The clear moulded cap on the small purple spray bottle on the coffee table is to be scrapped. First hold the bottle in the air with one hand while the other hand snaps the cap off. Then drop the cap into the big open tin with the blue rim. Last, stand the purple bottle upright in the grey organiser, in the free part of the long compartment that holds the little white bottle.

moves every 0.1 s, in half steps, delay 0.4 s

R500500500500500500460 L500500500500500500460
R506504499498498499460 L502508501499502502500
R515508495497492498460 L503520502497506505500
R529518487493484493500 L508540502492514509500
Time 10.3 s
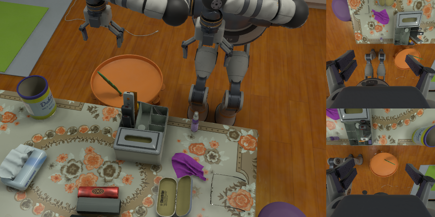C552 R447702484500600500402500519120e511659469 L536687445500600499402501520120e599652457

R545528481490476489460 L513560506487522513500
R558536474487470487460 L516576508485528517500
R566538473485466486471 L518584509483530520500
R568540474483464485500 L517588510483530520500
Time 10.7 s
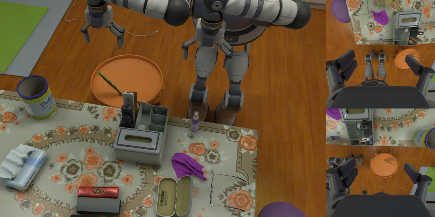C552 R448704483501600498401501516107e512659468 L537690445498600498403499522114e601652456

R566540473484464483500 L517590510483530520500
R566540473484464483500 L519590511483532520500
R566538473483464485500 L519588512483532520500
R568540474483464485500e527476517 L519588511483532520500
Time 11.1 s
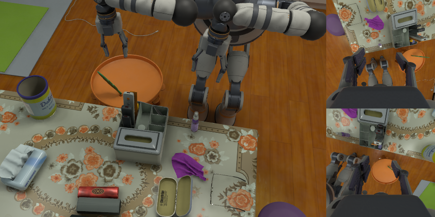C552 R460711478510599491401510495050e518659468 L539705446485598488409491540080e613657449

R566540473483464485500e519452530 L517588510483532520500
R566538473485464486500e512450533 L517588510483532520500
R565538474485464486500e507468523 L519588511481530519500
R565538474485466486500e506484513 L519588512481530519500
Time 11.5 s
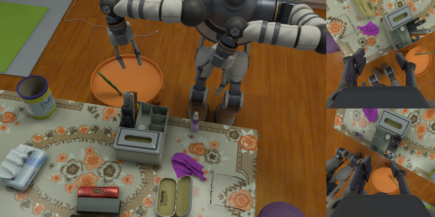C552 R473719473524596484407518469051e524659469 L543722448468593481421486560080e625666444

R565538474483466485500e502496504 L517586510483530520500
R565538474483464485500 L517588510483532520500
R565538474484464483500e494500499 L518588509480532521500
R565540474484466483500e493504496 L520588510480530521500
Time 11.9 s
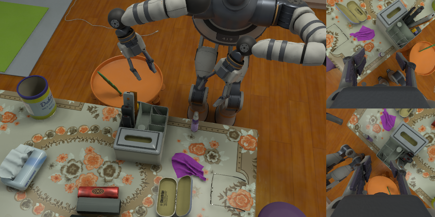C552 R486727468537591482419522445051e528652474 L546740450452585478438485577080e636678441

R565538474483466485500e495510492 L520590510480530521500
R565540474483466485500e492512490 L520588510481530519500
R565540474483464485500e480502495 L519588507481530519500
R562538475483466485500e469496497 L517580506484526518500
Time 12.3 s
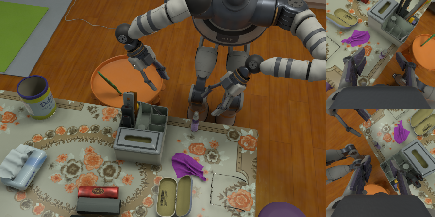C552 R499735462551585483437523426051e528652474 L549757453436575481459488590080e647695442

R560536476485466486500e465500495 L516568505486522515500
R549530481487474490500e471504494 L512546503489514510500
R534522486491480492500e477504495 L507528500495508504500
R520512491493490496500e485502498 L504512498497504501500
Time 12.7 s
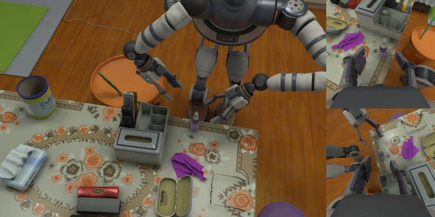C552 R512743458562577488459519411051e526653473 L552774455423563488480495598080e657710449

hold
hold
L500500500
hold
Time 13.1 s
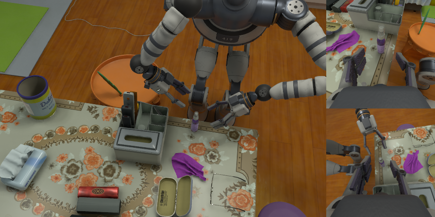C552 R521748454569572494477514404051e521653472 L554782456419557492490500599080e661718455

R500500500
hold
L487502499
L463506499
L439512496
L423514495500498500500
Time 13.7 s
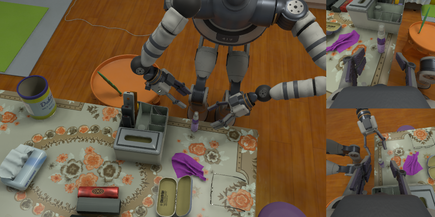C552 R522748454569572494477513404051e520653472 L554782456419558492490500599080e661718454

L426512494
L444510496
L470506496
L488502497
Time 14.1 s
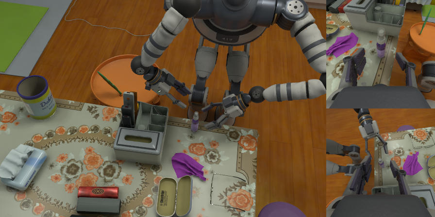C552 R522748454569572494477513404051e520653472 L546784455419558492490500600080e655720452

hold
hold
L500500500500500500460
L500500500500500500460
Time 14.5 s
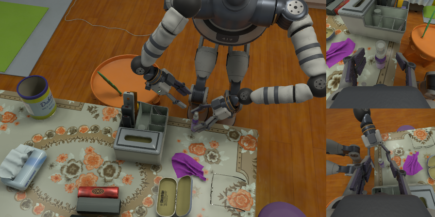C552 R522748454569572494477513404051e520653472 L537785455419557491489500599080e644724449

L500500500500500500460
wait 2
L500500500500500500460
L500500500500500500460
L500500500500500500460
hold
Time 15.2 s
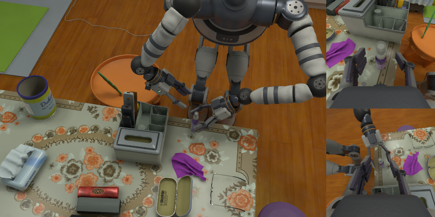C552 R522748454569572494477513404051e520653472 L537785455419557491489500599069e644724449

hold
hold
hold
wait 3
L498486499501500498500e499490494
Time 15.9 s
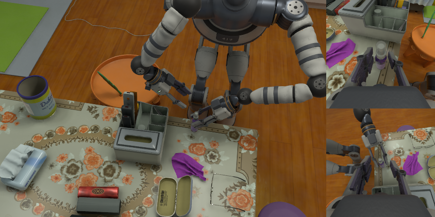C552 R522748454569572494477513404051e520653472 L537785455419557491489500599040e644724449

L498466499501502494500e493464481
L494448499502504485500
L494442499501506475500
L492446498500508465500
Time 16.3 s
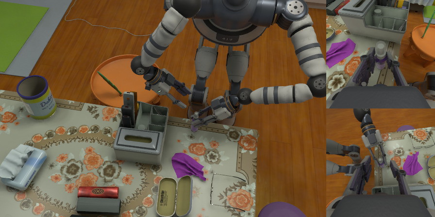C552 R522748454569572494477513404051e520653472 L537785455419557491489500599028e644724449

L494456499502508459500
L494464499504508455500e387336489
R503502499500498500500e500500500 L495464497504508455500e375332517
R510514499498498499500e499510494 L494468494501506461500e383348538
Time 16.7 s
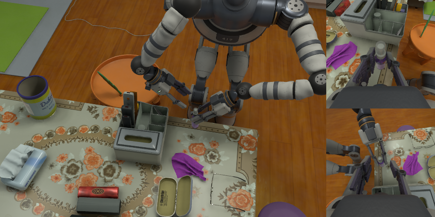C552 R522748454569572494477513404051e520653472 L536777454424564493491500600028e639712443

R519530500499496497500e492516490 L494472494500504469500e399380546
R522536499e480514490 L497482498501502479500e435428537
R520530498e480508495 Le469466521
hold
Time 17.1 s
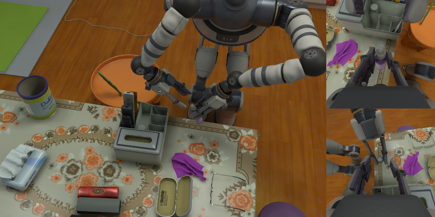C552 R522748454569572494478513403051e520653472 L535769454444583498497500600028e619682440

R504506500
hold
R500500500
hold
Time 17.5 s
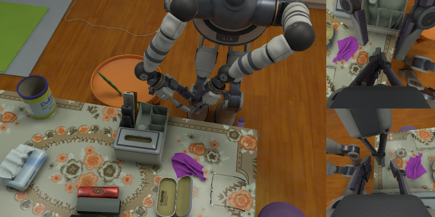C552 R525754453570571495480514403051e518656470 L534766453458591500499500600000e605665447

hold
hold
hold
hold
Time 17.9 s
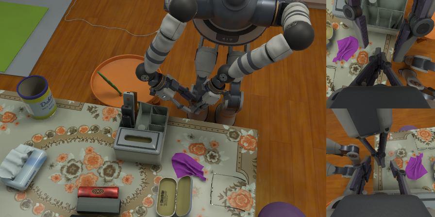C552 R526755453570571495479513403051e517656470 L534766454458591500499500600000e605665447

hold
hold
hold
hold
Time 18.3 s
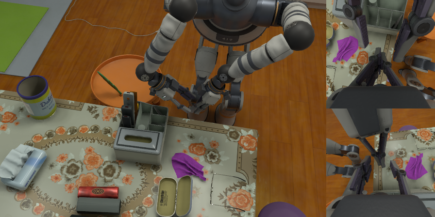C552 R526755453570571495479513403051e517656470 L534766454458591500498500600000e605665447

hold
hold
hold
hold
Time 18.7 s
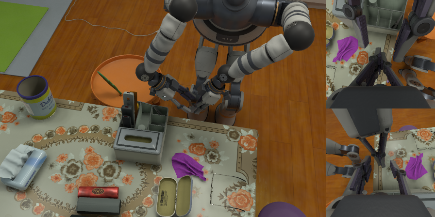C552 R526755453570571495479513403051e517656470 L534766454458591500498500600000e605665447

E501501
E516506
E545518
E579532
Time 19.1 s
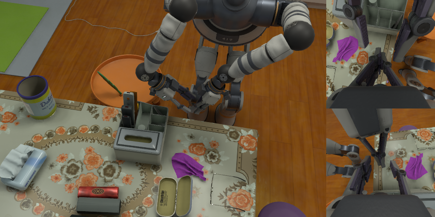C552 R526755453570571495479513403051e517656470 L534766454458591500498500600000e605665447

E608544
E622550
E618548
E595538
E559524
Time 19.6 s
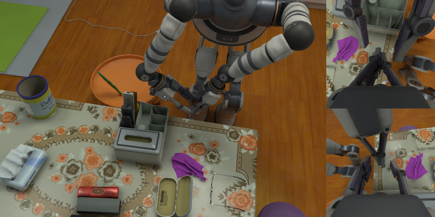C552 R526755453570571495479513403051e517656470 L534766454458591500498500600000e605665447

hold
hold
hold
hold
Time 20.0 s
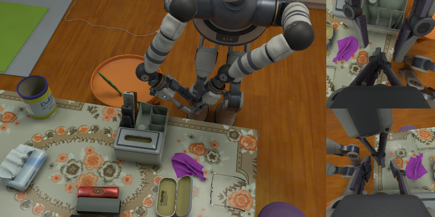C552 R526755453570571495479513403051e517656470 L534766454458591500498500600000e605665447

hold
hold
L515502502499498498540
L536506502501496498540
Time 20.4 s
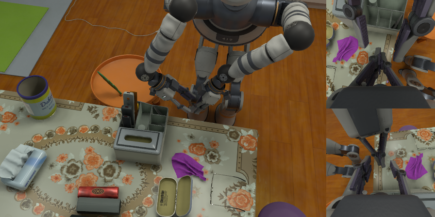C552 R526755453570571495479513403051e517656470 L534766454458591500498500600000e605665447

L568512503501494496540
L585516505503492495540
Re465484510 L562512505503494495540
Re427472521 L528506504501496498540
Re403468530
Re401478533
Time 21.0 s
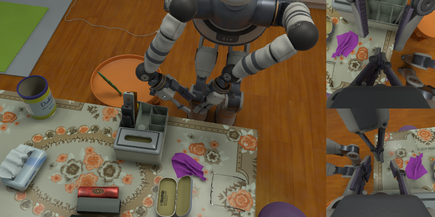C552 R526755453570571495479513403051e517656470 L541767454459591499496499600000e610665446

R500498500e404486536
Re405496538
Re413502538
Re428510531 L513502500501500498500
